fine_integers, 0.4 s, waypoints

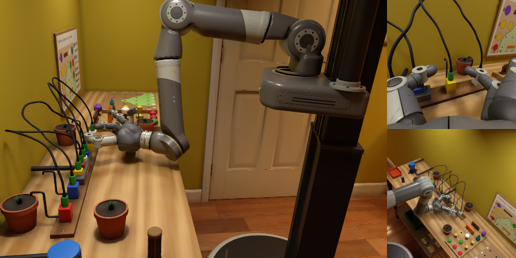R 691 168 88, 100 2 5, 2 -100 0, 62, tips 0 -44 164, 30 125 157, 0 40 169, -30 125 157. Camera 190 1060 481, 17 -92 -35, -98 -20 6
69066,16818,8849,-21551,-212,-22619,6167,0,-4450,16403,3034,12471,15675,0,4047,16903,-3034,12462,15696

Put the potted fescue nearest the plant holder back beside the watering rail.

64457,13936,15015,-22960,1284,-21704,6032,0,-4314,16652,3034,12482,15664,0,4018,16904,-3034,12496,15665
